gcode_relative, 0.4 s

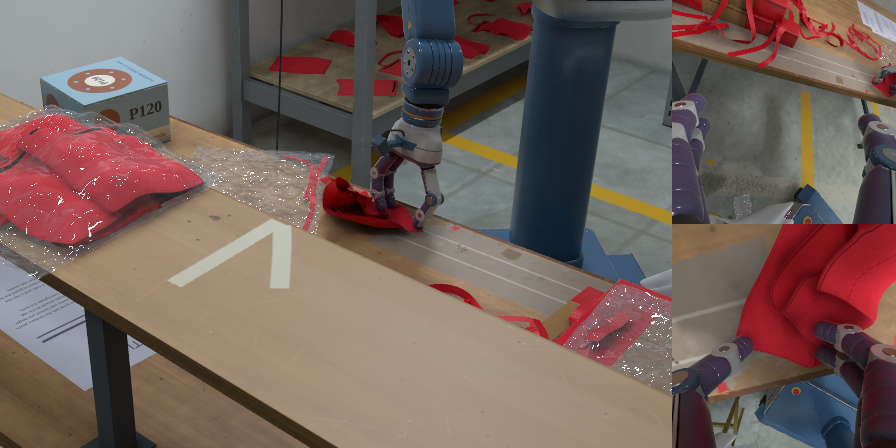R 540 -434 778, 5 -14 -99, -81 -58 4, 52, tips 0 -35 145, 12 32 146, -12 35 147. L 639 38 913, 43 -70 -57, -66 -68 33, 126, tips 0 75 145, 12 -74 147, -12 -74 147. Camera 2009 -675 1598, -87 8 -49, 9 100 2

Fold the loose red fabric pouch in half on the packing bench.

T1 G91 G1 X0.0 Y0.0 Z0.0 A0.0 B0.0 C0.0 S52.4
T1 M100 (thumb) 0.0 17.6 -0.9
T1 M100 (middle) 0.0 -15.5 -1.7
